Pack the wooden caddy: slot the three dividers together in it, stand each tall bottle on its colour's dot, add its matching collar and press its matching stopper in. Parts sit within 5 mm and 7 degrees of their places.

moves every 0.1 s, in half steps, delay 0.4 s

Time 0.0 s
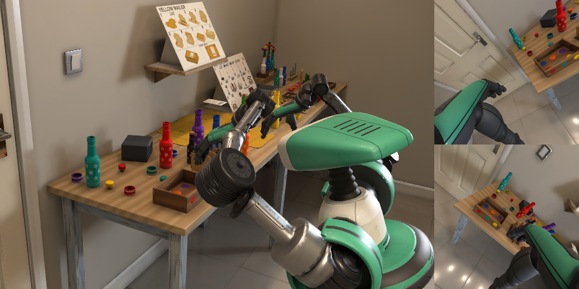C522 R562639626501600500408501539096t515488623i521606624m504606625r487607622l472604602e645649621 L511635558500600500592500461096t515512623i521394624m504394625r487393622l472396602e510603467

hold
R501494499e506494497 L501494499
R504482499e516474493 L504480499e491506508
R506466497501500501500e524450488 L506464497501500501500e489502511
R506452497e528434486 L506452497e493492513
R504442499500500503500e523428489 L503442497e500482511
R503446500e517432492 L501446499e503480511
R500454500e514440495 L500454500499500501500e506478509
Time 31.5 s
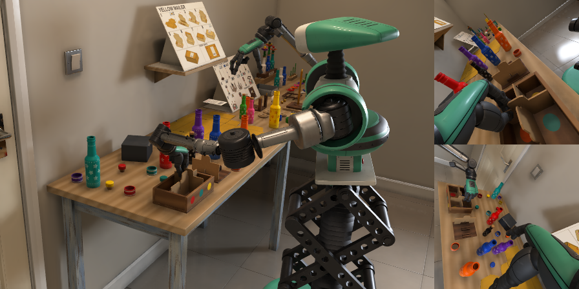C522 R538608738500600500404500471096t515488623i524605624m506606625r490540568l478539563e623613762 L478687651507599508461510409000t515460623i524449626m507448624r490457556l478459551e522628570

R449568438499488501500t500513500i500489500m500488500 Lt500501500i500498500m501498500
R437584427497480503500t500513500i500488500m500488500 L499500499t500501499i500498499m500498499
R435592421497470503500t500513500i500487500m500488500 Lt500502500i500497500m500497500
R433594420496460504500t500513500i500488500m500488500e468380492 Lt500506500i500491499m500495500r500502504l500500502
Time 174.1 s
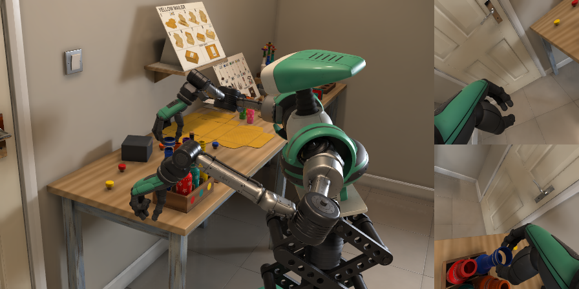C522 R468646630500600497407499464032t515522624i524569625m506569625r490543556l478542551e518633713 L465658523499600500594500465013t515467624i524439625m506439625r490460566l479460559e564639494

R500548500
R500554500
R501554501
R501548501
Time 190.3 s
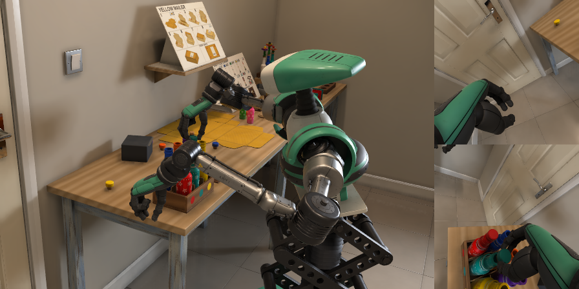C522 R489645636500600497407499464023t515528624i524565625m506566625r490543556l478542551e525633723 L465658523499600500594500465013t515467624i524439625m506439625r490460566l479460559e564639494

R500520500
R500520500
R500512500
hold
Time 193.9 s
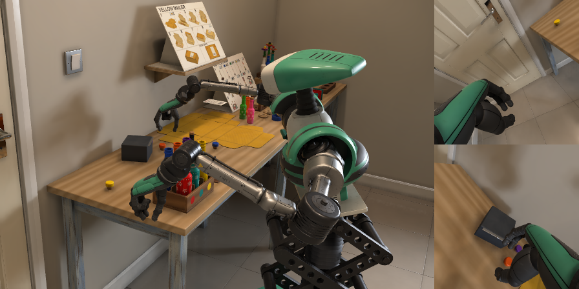C522 R455675737499600498402500520046t515516625i524577626m506577625r490540566l479539559e562636746 L465658523499600500594500465013t515467624i524439625m506439625r490460566l479460559e564639494

R497522506
hold
hold
hold
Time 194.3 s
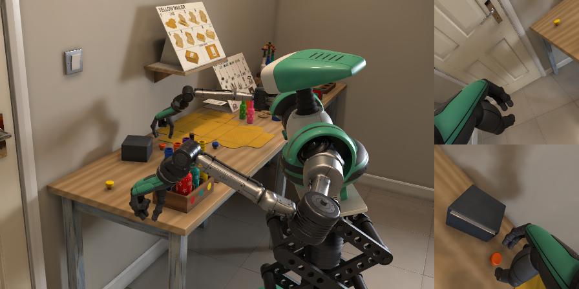C522 R451689751499600499403499524046t515516625i524577626m506577625r490540566l479539559e559639744 L465658523499600499594500465013t515467624i524439625m506439625r490460566l479460559e564639494

hold
R500510500t500505500i500495500m500495500
R500522500
R500532500t500505500i500494500m500495500
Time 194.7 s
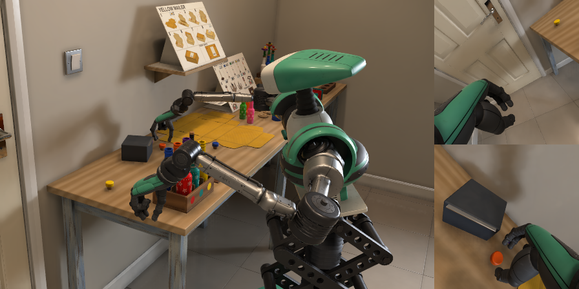C522 R450691751498600499403499524046t515516625i524577626m506577625r490540566l479539559e559639744 L465658523499600500594500465013t515467624i524439625m506439625r490460566l479460559e564639494

R500532500t500505500i500494500m500495500
R500526500t500504500i500494500m500495500
R501518499t500504500i500494500m500495500
Rt500505500i500494500m500495500
Rt500505500i500494500m500495500
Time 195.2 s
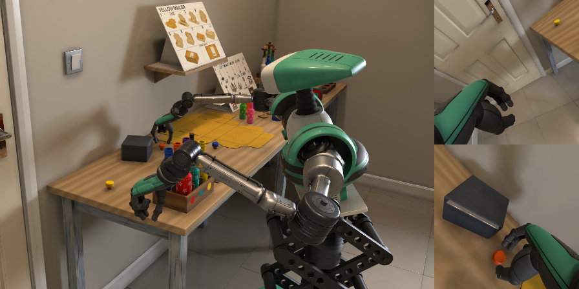C522 R450695751498600499403499524036t515521625i524571626m506572625r490540566l479539559e559640744 L465658523499600500594500465013t515467624i524439625m506439625r490460566l479460559e564639494

Rt500500499i500499500m500495500
R500500500t500500499m500495500
Rt501507498i499495498m500499499
Rt501514497i499492498m500498498r500501498l500501498
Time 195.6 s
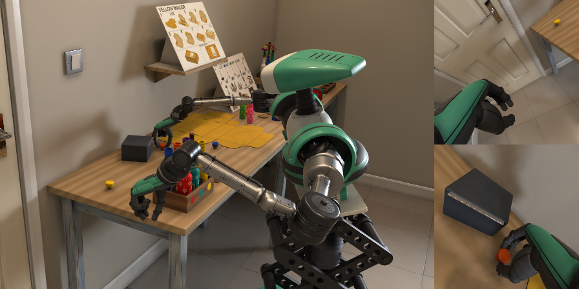C522 R450698751498600499403499524025t515525625i524565626m506566625r490540566l479539559e559641744 L465658523499600500594500465013t515467624i524439625m506439625r490460566l479460559e564639494

Rt501515497m500498498r500500497l501500497
R500486500m500496499l501500497
R500464500t502512498i498492498r500500497l501501497
R500438494r500500497l501501498
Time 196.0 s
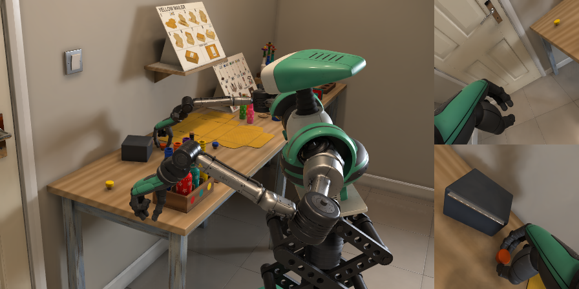C522 R450698751498600499403499524024t515524624i524564626m506563625r490540566l479539559e559641744 L465658523499600500594500465013t515467624i524439625m506439625r490460566l479460559e564639494

R503420486t503512498i498491498m500495498l500500498
R509412463500498500500t503513497r500500497l500500498
R517412431500494500500l500500498
R523422403499490499500t502515496i499491497r500501497l500501498
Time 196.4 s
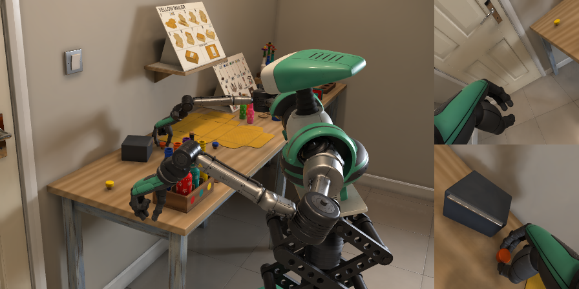C522 R450694751498600499403498524023t514526624i524564626m506564625r490540562l479540556e559640744 L465658523499600500594500465013t515467624i524439625m506439625r490460566l479460559e564639494

R527432387500488497500t502516496i499490497m500494498l500501498
R527440382499484499500r500501498
R527446376500480500500r500501499l500501499
R527450373499476499500i498490497e482494496
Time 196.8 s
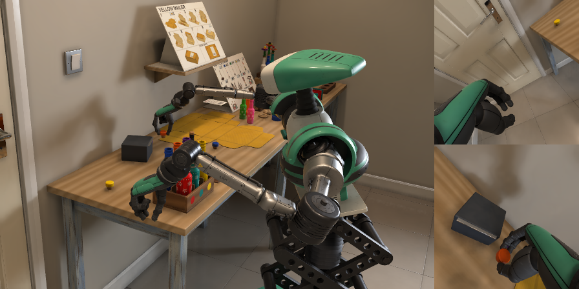C522 R452677741498600499402498522023t515526625i524564626m506563625r490540559l479540553e561636745 L465658523499600499594500465013t515467624i524439625m506439625r490460566l479460559e564639494

R529454372499472499500
R529456372499470499500r500501499
R529460372499470499500
R529462372499472499500
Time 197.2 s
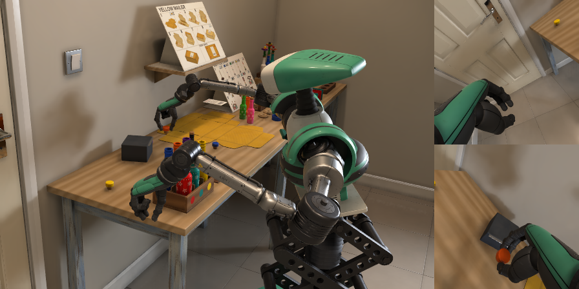C522 R458665717498600499401498510022t515526624i525564626m507563625r490541557l478541551e560635745 L465658523499600499594500465013t515467624i524439625m506439625r490460566l479460559e564639494

R530464370499476499500
R529464369500478500500e434500467
R529466369500482500500e428496458
R529466372500486500500e424494451
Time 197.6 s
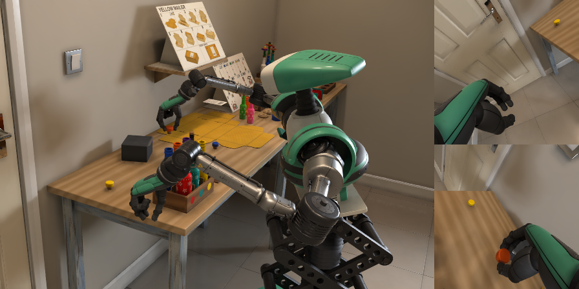C522 R464657691499600499400499490022t515526624i524564626m507563625r490542556l478541551e552636742 L465658523499600499594500465013t515467624i524439625m506439625r490460566l479460559e564639494

R527470379499492499500e424494445
R523476397499494499500
R518482421499496501500
R513488451
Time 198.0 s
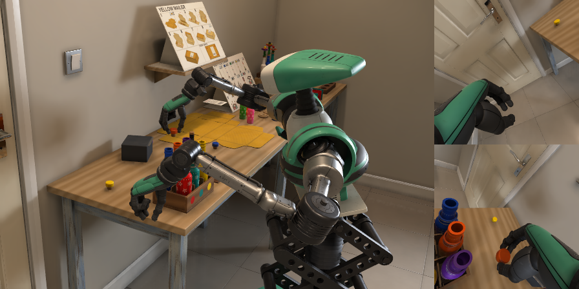C522 R470650665500600499403499476022t515526624i524564626m507563625r490542556l478541551e537635734 L465658523499600499594500465013t515467624i524439625m506439625r490460566l479460559e564638494

hold
hold
R499500501
hold
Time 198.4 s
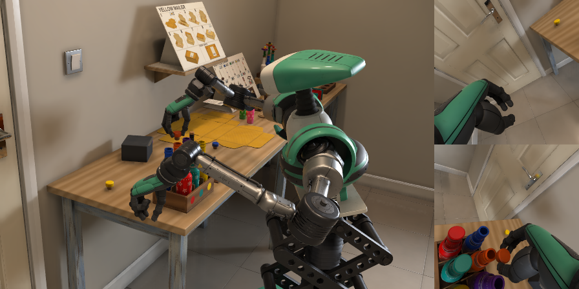C522 R474646646500600498404499472022t515526624i524564626m507563625r490542556l478541551e527634724 L465658523499600500594500465013t515467624i524439625m506439625r490460566l479460559e564639494

R500500500
R501508501499500499500
R500516503
R499522501
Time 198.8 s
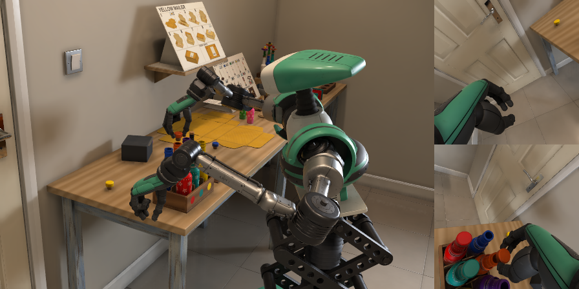C522 R474645644500600498404499472022t515526624i524564626m507563625r490542556l478541551e526634724 L465658523499600500594500465013t515467624i524439625m506439625r490460566l479460559e564639494

R499522501
R500522500
R501520501
hold
